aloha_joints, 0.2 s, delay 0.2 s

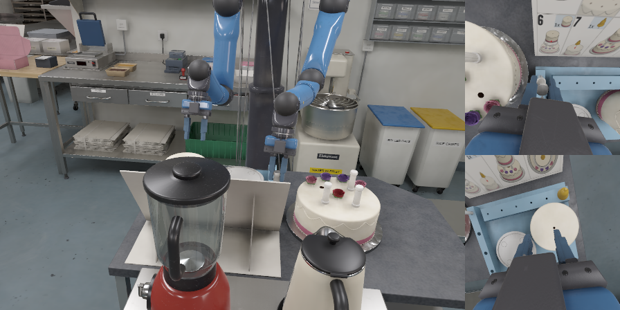R joints 19 4 123 2 -106 -5, 476 -342 210, 35 -8 -93, -22 -98 0, 46. L joints -29 40 58 -3 -78 10, 661 -87 155, 32 -11 -94, -32 -95 0, 23. Torso joints 804. Base. Camera 1598 -309 696, -89 8 -44, 7 100 3
[-0.498, 0.692, 1.006, -0.054, -1.356, 0.171, 0.25, 0.331, 0.061, 2.153, 0.042, -1.849, -0.092, 0.49, 0.804, 0.000, 0.000, 0.000]

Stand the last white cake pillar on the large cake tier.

[-0.498, 0.692, 1.014, -0.053, -1.364, 0.169, 0.10, 0.331, 0.061, 2.153, 0.042, -1.849, -0.092, 0.49, 0.804, 0.000, 0.000, 0.000]
